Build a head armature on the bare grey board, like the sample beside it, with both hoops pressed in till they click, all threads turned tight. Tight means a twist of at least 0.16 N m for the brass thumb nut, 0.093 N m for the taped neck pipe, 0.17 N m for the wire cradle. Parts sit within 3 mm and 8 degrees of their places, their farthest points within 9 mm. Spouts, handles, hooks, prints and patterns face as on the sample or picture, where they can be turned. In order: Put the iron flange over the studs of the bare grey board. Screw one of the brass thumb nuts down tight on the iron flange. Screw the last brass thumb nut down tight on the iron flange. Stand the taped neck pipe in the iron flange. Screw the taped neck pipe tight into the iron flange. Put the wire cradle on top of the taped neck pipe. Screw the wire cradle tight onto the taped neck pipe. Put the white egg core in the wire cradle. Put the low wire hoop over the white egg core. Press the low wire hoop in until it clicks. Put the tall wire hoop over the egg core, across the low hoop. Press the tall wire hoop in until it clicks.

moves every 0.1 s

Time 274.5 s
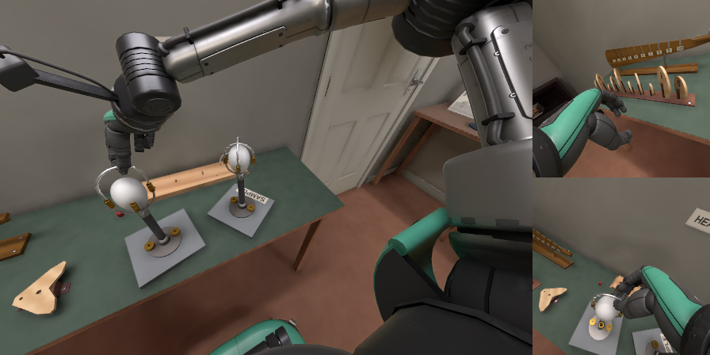C544 R435561316468593483441495581002t515538624i524555626m507555625r490541562l479539556e548494312 L345612214484592537592527473035t515478624i524428625m506428626r490460566l478461560e426538133 E473538

hold
R501500499502501503500
R501500498504501506500
R502500498505502507500
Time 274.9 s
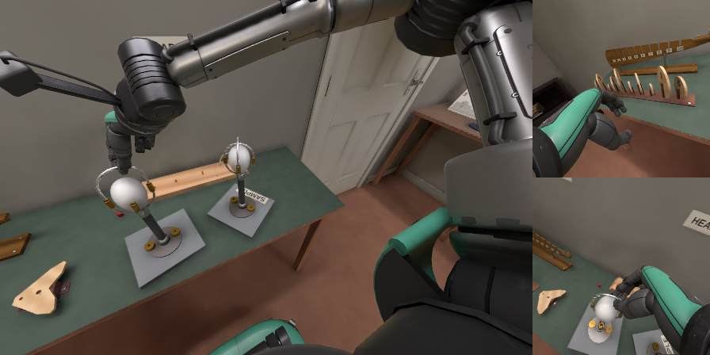C544 R435561315465592485442491581002t515538624i524555626m507555625r490541562l479539556e549494312 L345612214484592537592527473035t515478624i524428625m506428626r490460566l478461560e426538133 E473538

R502499499504501505500
R501499499502501503500
R500499500
hold
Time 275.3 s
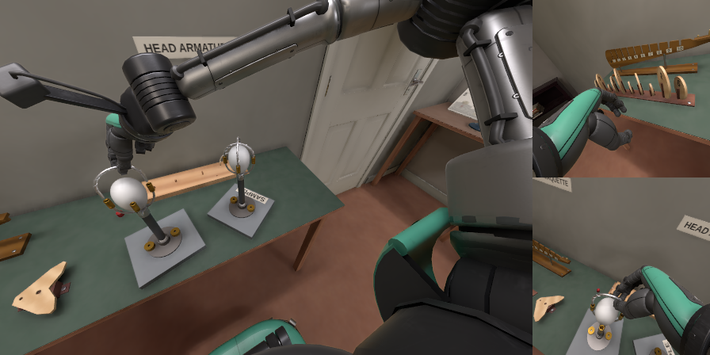C544 R435561315460591489444485581002t515538624i524555626m507555625r490541562l479539556e550495312 L345612214484592537592527473035t515478624i524428625m506428626r490460566l478461560e426538133 E473538

hold
hold
R500501500
R500503501i499497499
R500505501500501500500
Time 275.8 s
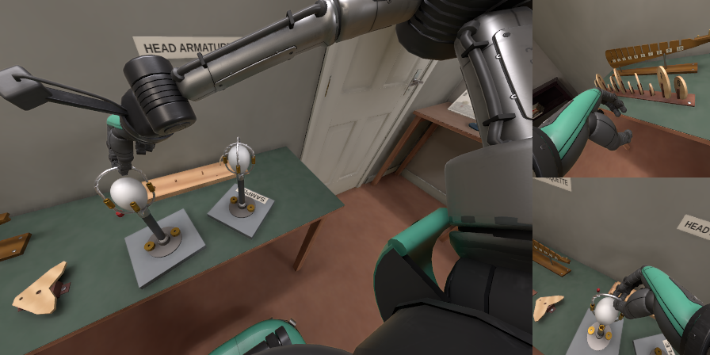C544 R435562315460591489444485581002t515538624i524554626m507555625r490541562l479539556e550495312 L345612214484592537592527473035t515478624i524428625m506428626r490460566l478461560e426538133 E473538

R500506500e496500500
R500506499e496500500
R500506499e497500500
R500507500
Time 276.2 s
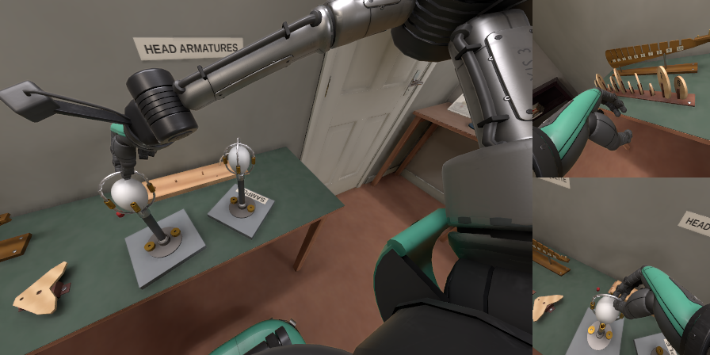C544 R435564315460591489444485582002t515538624i524554626m507555625r490541562l479539556e549496313 L345612214484592537592527473035t515478624i524428625m506428626r490460566l478461560e426538133 E473538

R500506500
hold
R500501500
hold
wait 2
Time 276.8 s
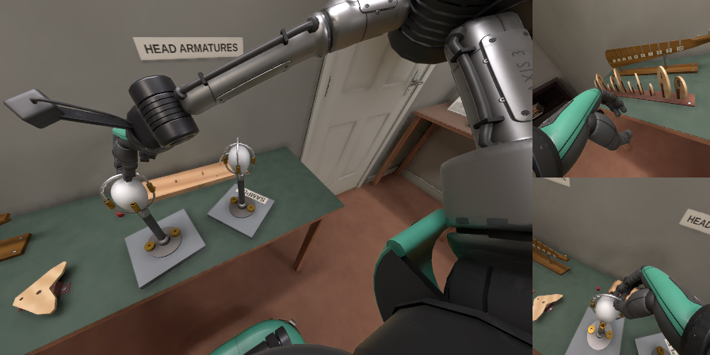C544 R435566315460591490444485582002t515538624i524554626m507555625r490541562l479539556e548496313 L345612214484592537592527473035t515478624i524428625m506428626r490460566l478461560e426538133 E473538

Rt500502500i500499500m500499500
R500498500501501499500t500501500i500499500m500499500
R499494499502501498500t500499500i500501500m500501500
R498489497505500496500t500498500i500502500m500502500
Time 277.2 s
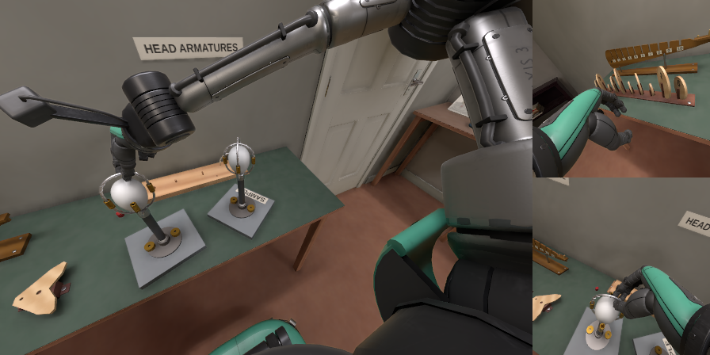C544 R435565315461592491445484582003t515537625i524555626m507555626r490541562l479539556e547495312 L345612214484592537592527473035t515478624i524428625m506428626r490460566l478461560e426538133 E473538

R497490495509499493500t500497500i500503500m500503500
R495494494512500489500t500497500i500503500m500504500
R494497493514500488500t500497500i500506500m500505500r500500502l500500501
R493498493514500488500l500500502
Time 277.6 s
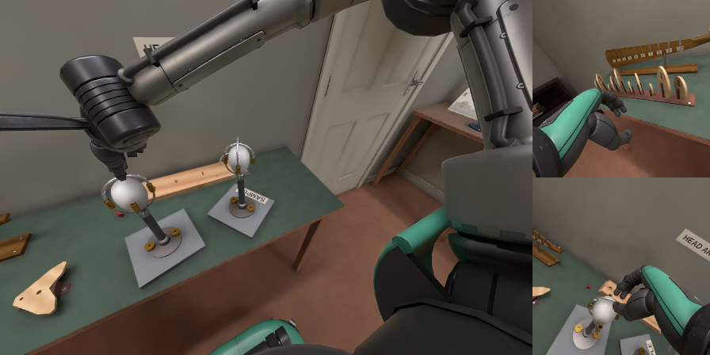C544 R434562314475596507442479578011t515534625i524559626m507560626r490541562l479539556e540490307 L345612214484592537592527473035t515478624i524428625m506428626r490460566l478461560e426538133 E473538

R494498494513500488500
R495499495512500490500t500499500i500501500r500500502l500500502e479498492
R498499497508500494500r500500502
R500500499
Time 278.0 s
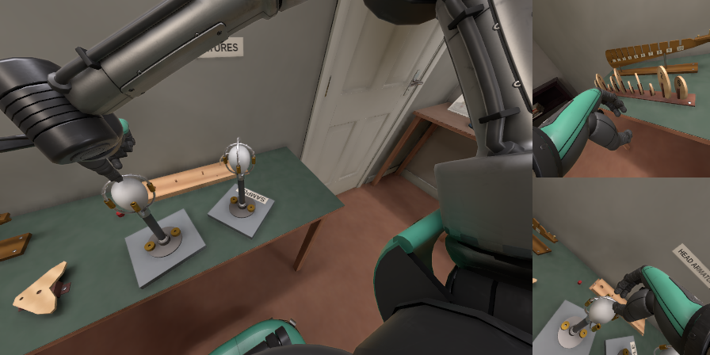C544 R433562313486597520439475575014t515533625i524562626m507562626r490541565l479539559e532488303 L345612214484592537592527473035t515478624i524428625m506428626r490460566l478461560e426538133 E473538

Rr500499501l500500501
hold
hold
R500501500t500506500i500493500m500494500e501504504
Re501507507
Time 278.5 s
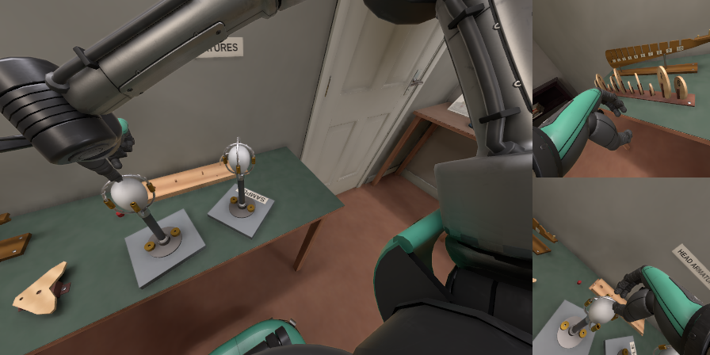C544 R433562313486597520439475575012t515533625i524561626m507561626r490540566l478539559e532488304 L345612214484592537592527473035t515478624i524428625m506428626r490460566l478461560e426538133 E473538

R500502500i500493500m500494500
Rt500505500i500493499m500494499e501507507
R500502500t500505499m500494499
R500502500t500501499i500497499m500498499
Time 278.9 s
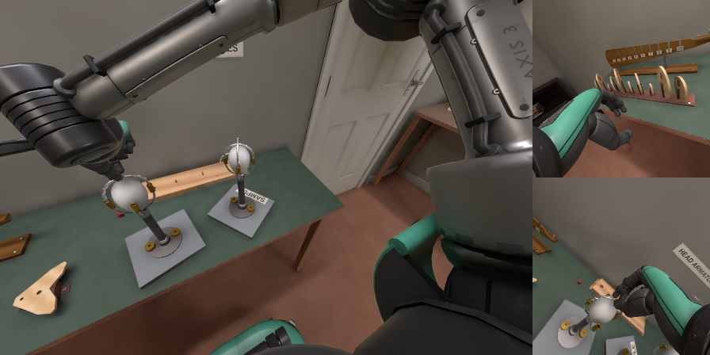C544 R432563312486597520439475575000t515540625i524551626m507552625r490540566l478539559e532491306 L345612214484592537592527473035t515478624i524428625m506428626r490460566l478461560e426538133 E473538

R500504500t501511496i498494498m499494498r500500499l500500499
R500506500t503524489i496488495m498489494r500500497l501500497
R500507501t505536480i495482491m498483490
R500507501t506537478i495480490m499482488r500500497
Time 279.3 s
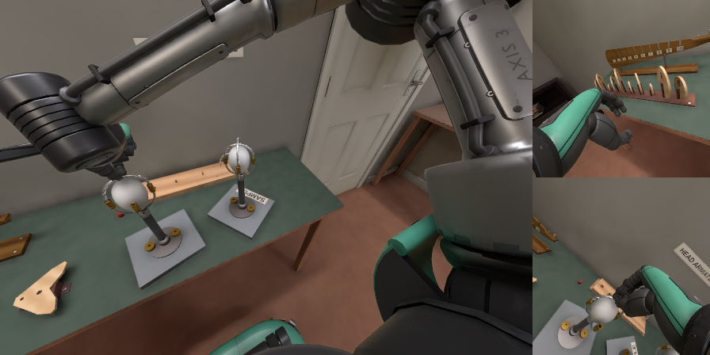C544 R432564313486597520439475575000t514544623i523550625m505551625r490540564l479539558e531492307 L345612214484592537592527473035t515478624i524428625m506428626r490460566l478461560e426538133 E473538

R500509501r500500497l501500498
R500511501i495481490l501500498
Rr500500497l500500498
Rm499481488r500500497l500500498
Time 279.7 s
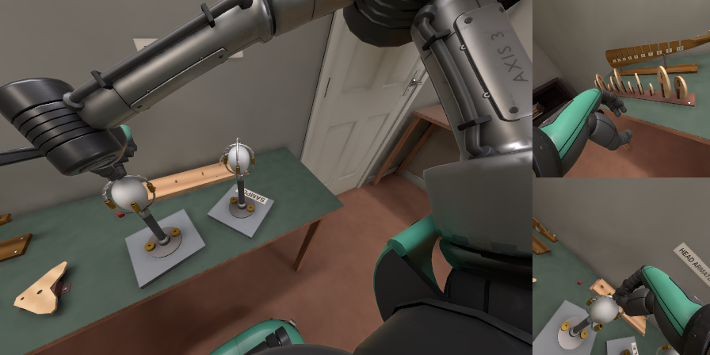C544 R432565313485597521439474575000t514546622i523548625m505552625r490540560l479539555e531492307 L344612214484592537592527473035t515478624i524428625m506428626r490460566l478461560e425538134 E473538

Rl500500498
Rr500501498l500501498
Rl500501498
R500507501
R500502500r499501499l500501499
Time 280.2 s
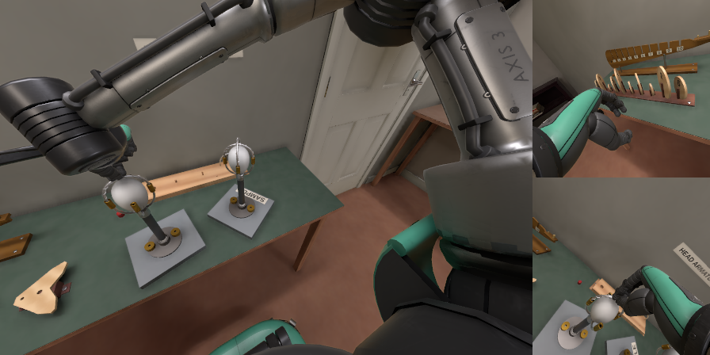C544 R432564313485597521439475575000t514546622i524548625m506552625r490541558l479540552e531492307 L344612214484592537592527473035t515478624i524428625m506428626r490460566l478461560e425538134 E473538

R500498500
R500496500499499499500r500501499l500501499
R500495500r500501499
Rt506530482i495484492m498482489
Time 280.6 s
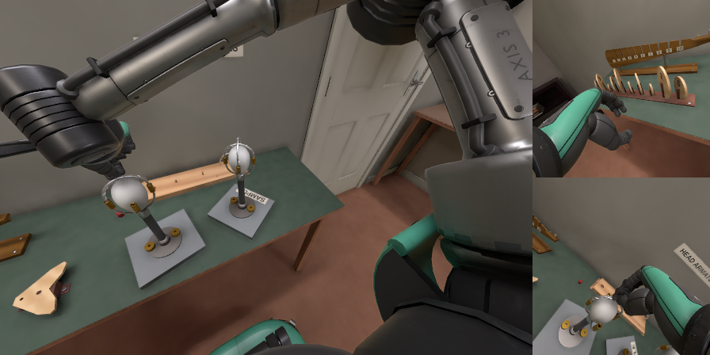C544 R432563312486597520438476575000t514548622i524547624m506551625r490542556l478542551e532492307 L345612214484592537592527473035t515478624i524428625m506428626r490460566l478461560e426538133 E473538

Rt505527485i495486493m499484491r500502500
Rt505527484r500501500
Rt505526486i496486493l500500501
Rt505525486i495487493m499485491
Rt504521489i496490494m500488492r500499501
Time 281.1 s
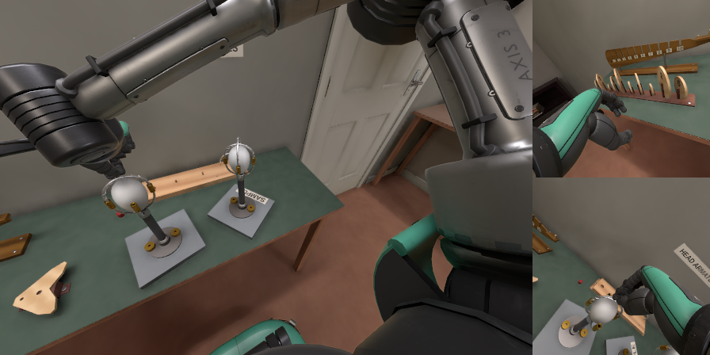C544 R432563312486597520438476575000t514548622i523548625m505550625r490543556l478542551e532492307 L345612214484592537592527473035t515478624i524428625m506428626r490460566l478461560e426538133 E473538

R501501500t503505497i500501500m500498497r500498504l500499501
Rt501489502i500510501m501508500r500497505l500499504
R500502500t501483502i503515502m501511501r500499507l501498507
R499503501t500483502i502512501m500510501
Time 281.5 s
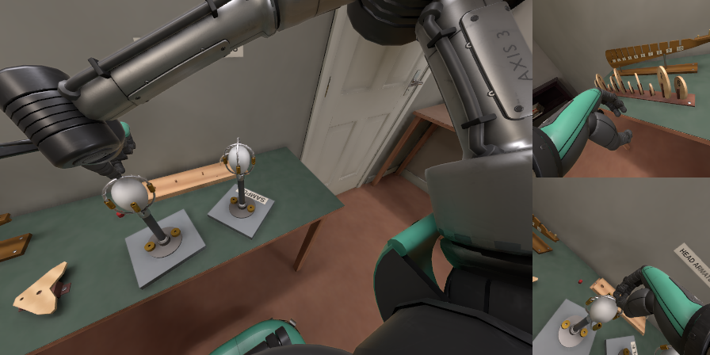C544 R432563312486597520438476575000t515541623i524556626m506557625r490540562l478540555e532492307 L345612214484592537592527473035t515478624i524428625m506428626r490460566l478461560e426538133 E473538

R499505501t499490501i501506500m500506501
R499506501i500500499r500500502l500500502
R500505501t501500501i499499499m501500500
R500503501
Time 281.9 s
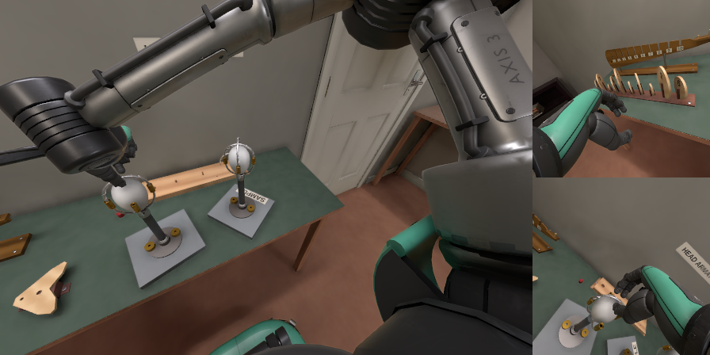C544 R432566313486597520438476575016t514531624i524562625m506563626r490540565l478539559e531493308 L345612214484592537592527473035t515478624i524428625m506428626r490460566l478461560e426538133 E473538

hold
hold
Rt500501500m500499500
Rt500505500i500495500m500494500
R500501500t500505500
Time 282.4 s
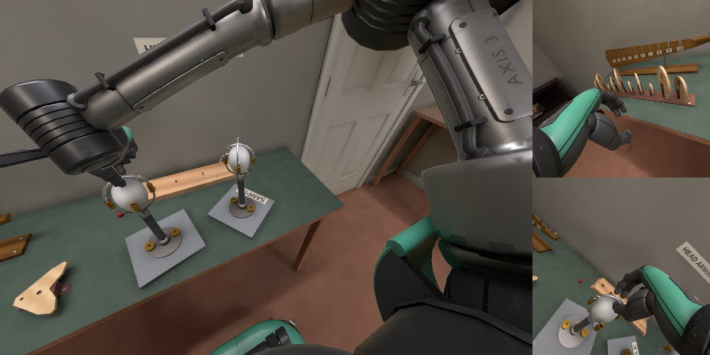C544 R432566313486597520438476575013t515533625i524561625m506561626r490540566l478539560e531493308 L345612214484592537592527473035t515478624i524428625m506428626r490460566l478461560e426538133 E473538

Rt500505500i500495500m500494500
Rt500505500i500495500m500494499
R500500500t500505500i500495500m500494500
Rt500499500i500495500m500497500
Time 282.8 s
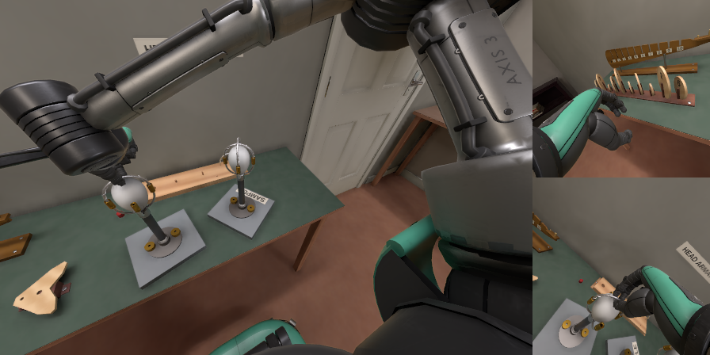C544 R432566313486597520438476575002t515538625i524555626m507554626r490540566l478539560e531493308 L345612214484592537592527473035t515478624i524428625m506428626r490460566l478461560e426538133 E473538

Rt500503499i499499500m500498499
R500500500t500505498i499500499r500500499l501500499
R500499500r500500498l501500498
R500498500
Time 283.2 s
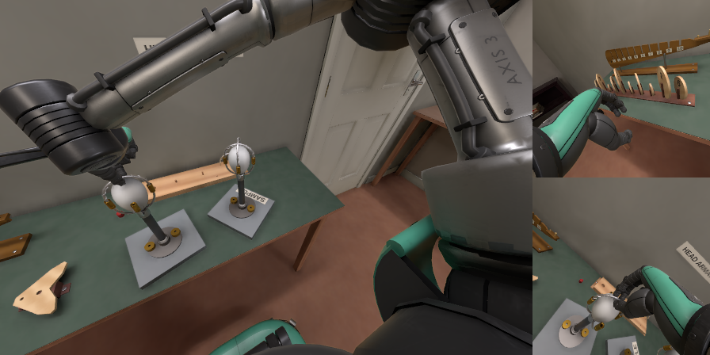C544 R432566313486597520438476575002t515538625i523555625m507554626r490540564l479539558e531493308 L345612214484592537592527473035t515478624i524428625m506428626r490460566l478461560e426538133 E473538

R500497500r500500498l500500498e500496497
R500497500
R500497500
hold
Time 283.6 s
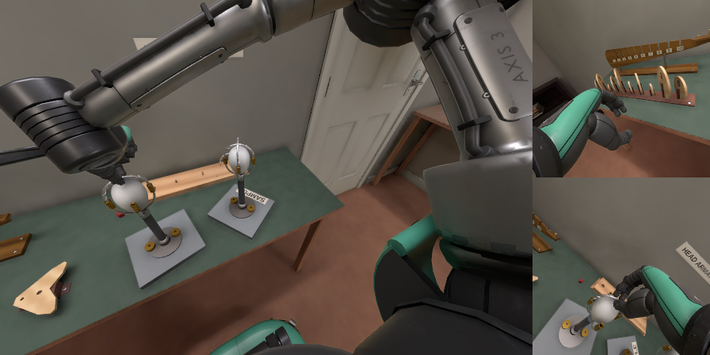C544 R432565313486597520438476575001t515538625i523555625m507554626r490540563l479539557e531492307 L345613214484592537592527473035t515478624i524428625m506428626r490460566l478461560e426538133 E473538

hold
Rt501504499i500499500
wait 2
R500500500500501500500t500502500
R500498500t499500500m500501500
R500491500t500499500i500502500
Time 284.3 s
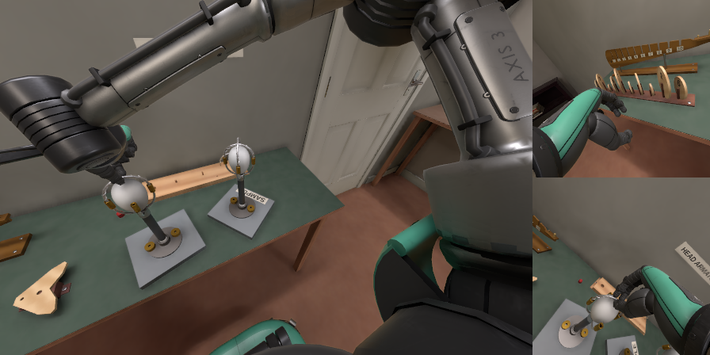C544 R432565313486597520439476576001t515537625i523554625m507554626r490540563l479539557e531492307 L345612214484592537592527473035t515478624i524428625m506428626r490460566l478461560e426538133 E473538

R500484500t500498500i500503500m500502500
R500482500500499500500t500497500i500504500m500504500
R500484500t500492500i500509500m500509500r500500502l500500501
R500490500t500491500i500510501m500511500l500500502
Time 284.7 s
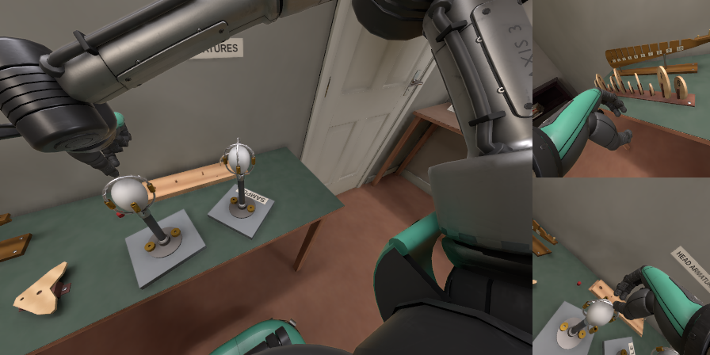C544 R432559313486597520439476575006t515535625i523557625m507557625r490540563l479539557e533491306 L345613214484592537592527473035t515478624i524428625m506428626r490460566l478461560e426538133 E473538

hold
Rr500500502
Ri500501500l500500501
R501500500
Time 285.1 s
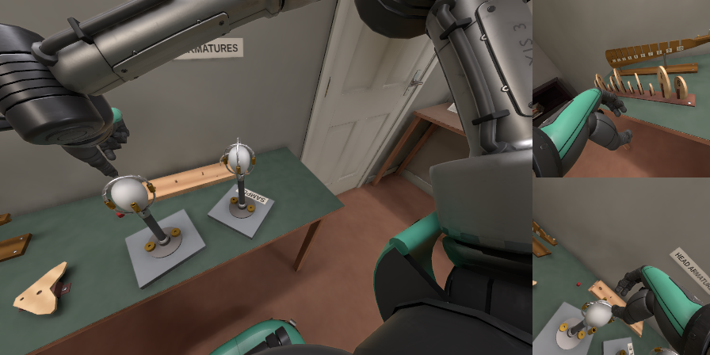C544 R432558313486597520439476575024t515527625i523566626m507567626r490540566l479539559e534490306 L345613214484592537592527473035t515478624i524428625m506428626r490460566l478461560e426538133 E473538

R504500505500499500500t500502500i500498500m500498500
R510501515499497501500e516502505
R517502527498495502500
R523503539498492502500
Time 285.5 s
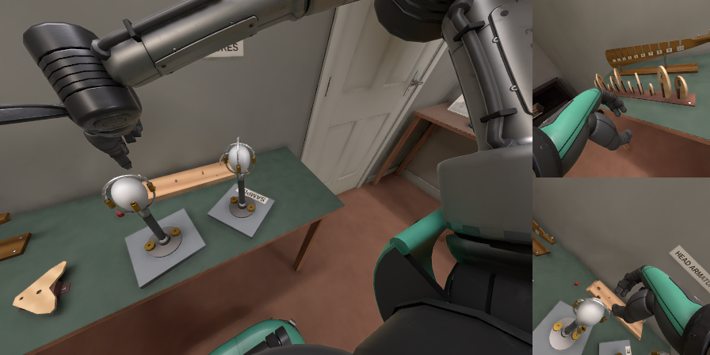C544 R435558318484597518436476573021t515529625i523564626m507565625r490540566l478539559e540491308 L345612214484592537592527473035t515478624i524428625m506428626r490460566l478461560e426538133 E473538

R527506546498492502500
R528510549497492503500e543519514
R526513549497493503500
R524514550497495503500
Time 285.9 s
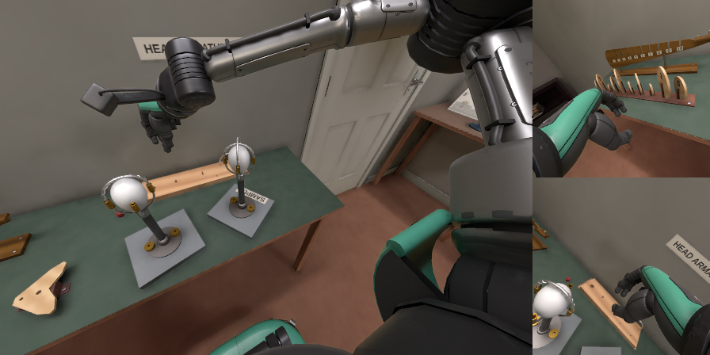C544 R447562339479597511428477566020t515529625i523564626m507565625r490540566l478539559e556499314 L345612214484592537592527473035t515478624i524428625m506428626r490460566l478461560e426538133 E473538

R523517549497497502500
R523519550497498502500e518518506
R521521549497499503500e514519506
R520523548497501503500e512528509
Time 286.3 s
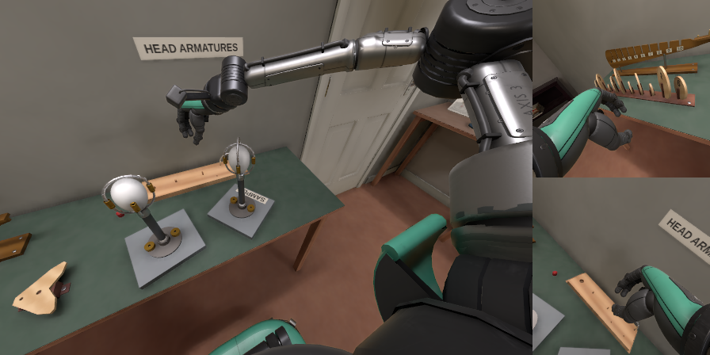C544 R455569356476597507427477565020t515529625i523564626m507565625r490540566l478539559e565507317 L345612214484592537592527473035t515478624i524428625m506428626r490460566l478461560e426538133 E473538

R519526547497502502500
R518528547497503502500
R517529546497505503500
R515531545497506503500
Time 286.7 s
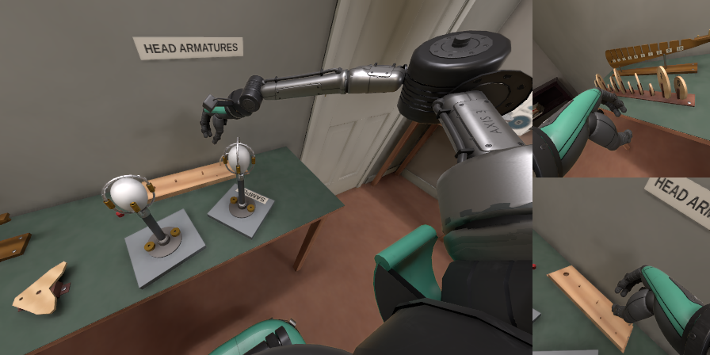C544 R463582376473596503432478570020t515529625i523564626m507565625r490540566l478539559e566518320 L345612214484592537592527473035t515478624i524428625m506428626r490460566l478461560e426538133 E473538

R514533544498508503500
R512535542498509503500
R511537540498511503500e483522506
R510539539498512503500e480523505
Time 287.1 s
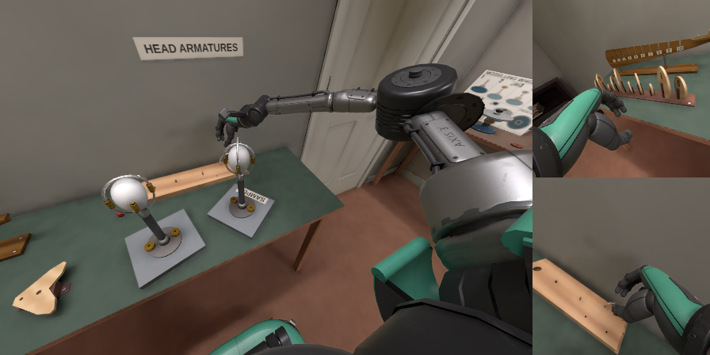C544 R467596393469595503442479578020t515529625i523564626m507565625r490540566l478539559e562528323 L345612214484592537592527473035t515478624i524428625m506428626r490460566l478461560e426538133 E473538

R508540537498513503500e476524504
R506541533498514503500e473526503
R503534527499513503500e475522501
R502526520499510502500e478518500
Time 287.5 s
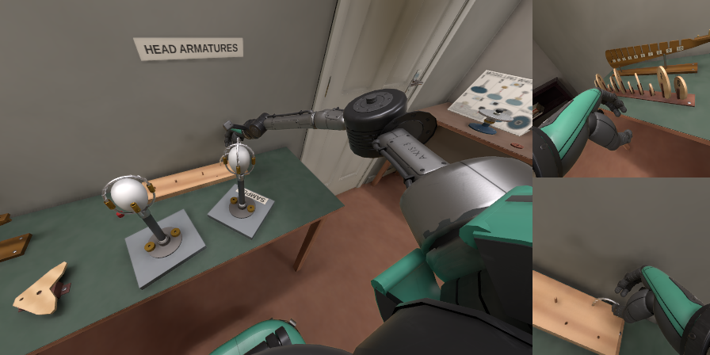C544 R470611405466594506457479588020t515529625i523564626m507565625r490540566l478539559e552538324 L345612214484592537592527473035t515478624i524428625m506428626r490460566l478461560e426538133 E473538

R501516512500506501500
R500506506
R499501502
hold
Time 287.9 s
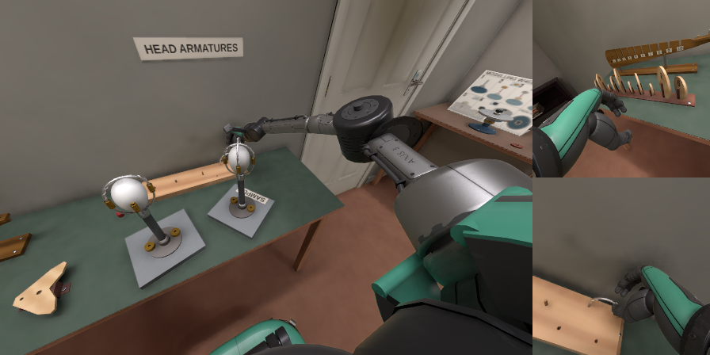C544 R470614407466594507460479589020t515529625i523564626m507565625r490540566l478539559e549541324 L345612214484592537592527473035t515478624i524428625m506428626r490460566l478461560e426538133 E473538

hold
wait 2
R499506500t500506500i500493500m500494500
R497511501500501500500
R497515501t500507500i500493500m500494500
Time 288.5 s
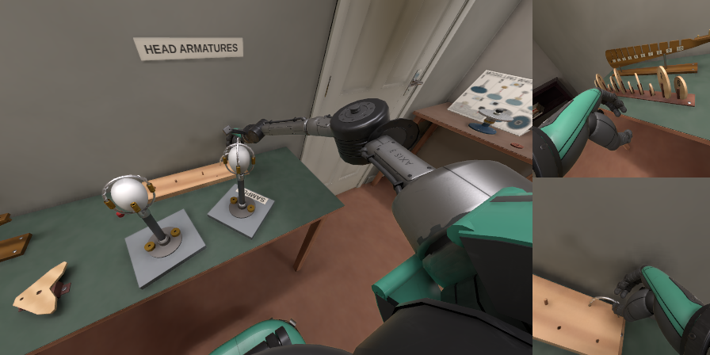C544 R469616407466594507461479590012t515533625i524559626m507560626r490540566l478539559e547543324 L345612214484592537592527473035t515478624i524428625m506428626r490460566l478461560e426538133 E473538

R497512501t500506499i500493499m500494499
R499508500t500506500i500493500m500494500
Rt500506500m500495500
Rt500500499i500499499m499495500
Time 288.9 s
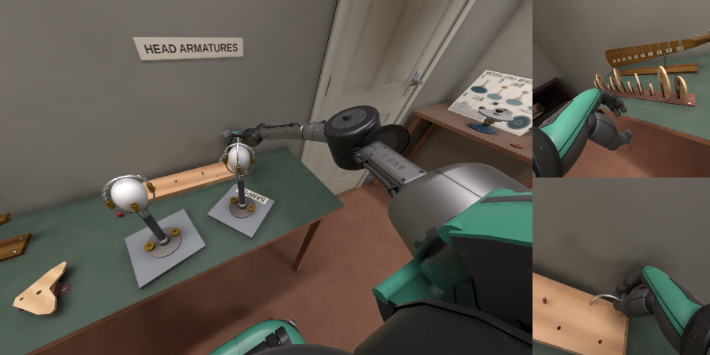C544 R469619408466594508461479590002t515538625i524554627m507555626r490540566l478539559e545545324 L345612214484592537592527473035t515478624i524428625m506428626r490460566l478461560e426538133 E473538

Rt501505498i499496498m499499499r500500499l500500499
Rr500500497l500500498
Ri500499499
Ri500500499r500500497l501500498
hold
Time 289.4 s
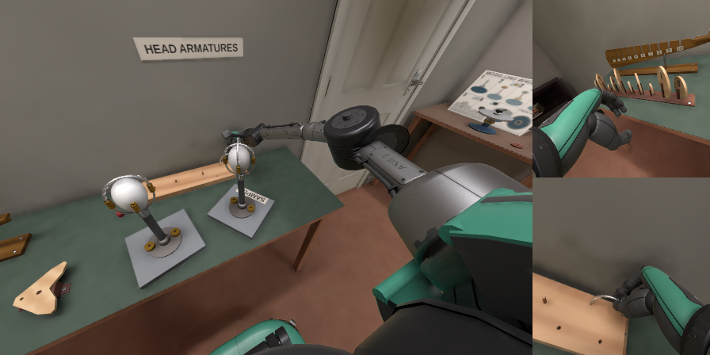C544 R469620408466594508461479590001t515536625i524551626m506554625r491540563l479539557e545545324 L345612214484592537592527473035t515478624i524428625m506428626r490460566l478461560e426538133 E473538

hold
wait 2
R500490500
R499479499500499500500
R497467494500495500500
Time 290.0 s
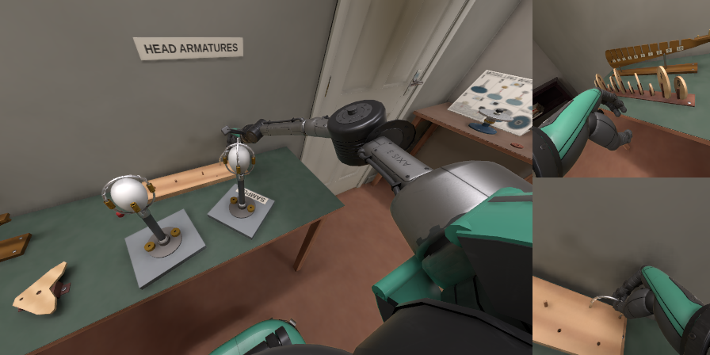C544 R468615407466594507461479589001t514536625i523551626m506554625r491540562l479539557e547543324 L345612214484592537592527473035t515478624i524428625m506428626r490460566l478461560e426538133 E473538

R495462486500491500500
R492458477501486501500t501506498i501502500m500498499r499501499l500501499
R489458470501481502500e527488499
R486460465501479502500
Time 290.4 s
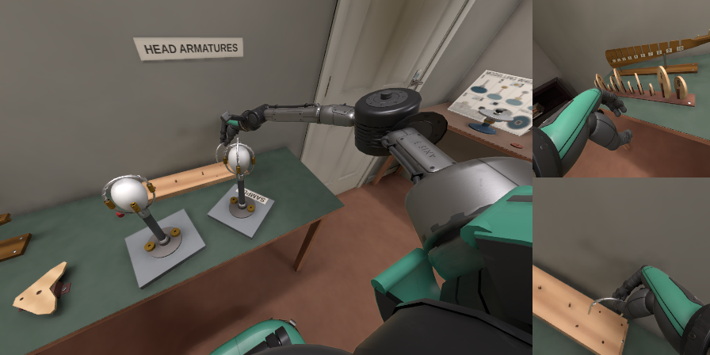C544 R465599398464593501443477579001t514537625i524551626m506555625r490541562l479540556e556537324 L345612214484592537592527473035t515478624i524428625m506428626r490460566l478461560e426538133 E473538

R485461463501478502500
R485464462501478502500
R485465462500478502500
R484466461500479502500
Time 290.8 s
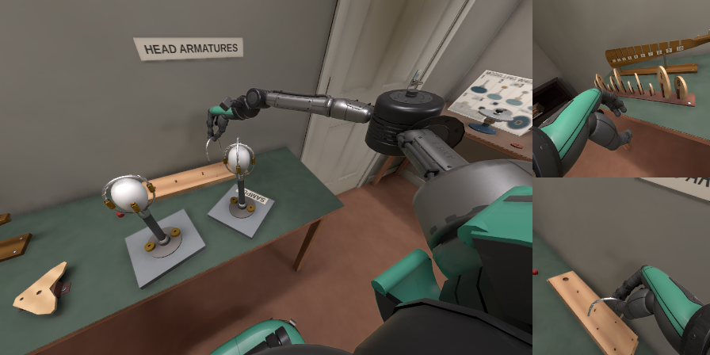C544 R458584383463593492423475559001t514537625i524551626m506555625r490541562l479540556e563536324 L345612214484592537592527473035t515478624i524428625m506428626r490460566l478461560e426538133 E473538

R483466461500479502500
R483468461500478502500
R483469461500478502500e492497502
R483471461500479502500e490495502
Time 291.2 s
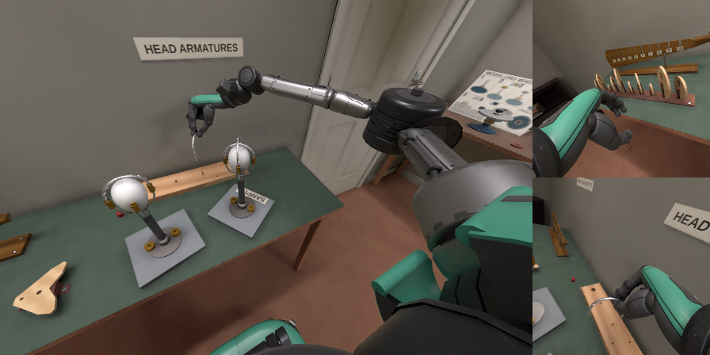C544 R452571367465592482410472534001t514537625i524551626m506555625r490541562l479540556e562536324 L345612214484592537592527473035t515478624i524428625m506428626r490460566l478461560e426538133 E473538

R482470460500479502500e487495502
R482472459500479502500e484497502
R483473460499479502500e481497502
R483474460499479502500e478496502
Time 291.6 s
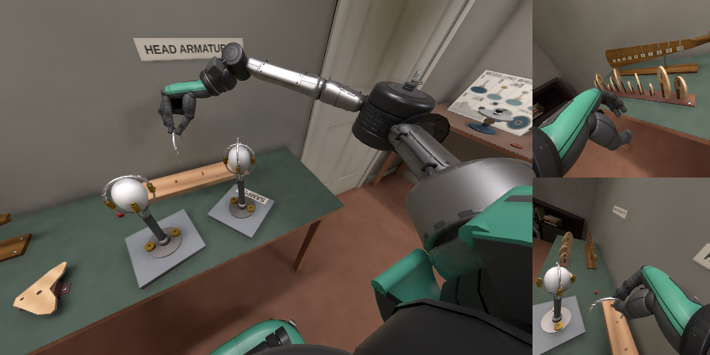C544 R445561350469591472405470507001t514537625i524551626m506555625r490541562l479540556e557534324 L345612214484592537592527473035t515478624i524428625m506428626r490460566l478461560e426538133 E473538

R482475460499479502500t502506499i500501500m500497499e476496501
R481476459499479502500e473496500
R481478459499479502500e470496499
R481480458499479502500e468496498
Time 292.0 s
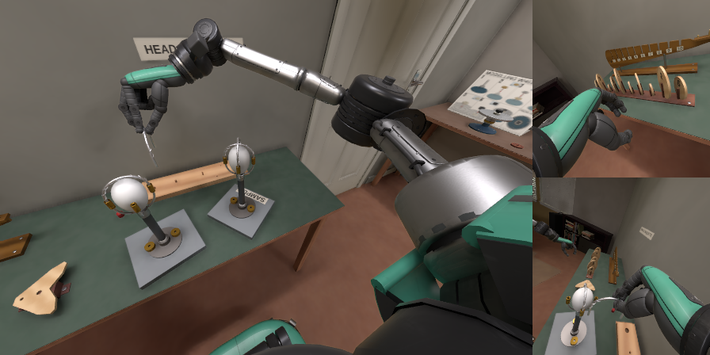C544 R437551334476590463408467480001t514536625i524551626m506554625r490541562l479540556e546532324 L345612214484592537592527473035t515478624i524428625m506428626r490460566l478461560e426538133 E473538

R481483458499479501500e468496495
R481489458499479501500e465498494
R482495460499481501500e468500493
R487506471499487501500
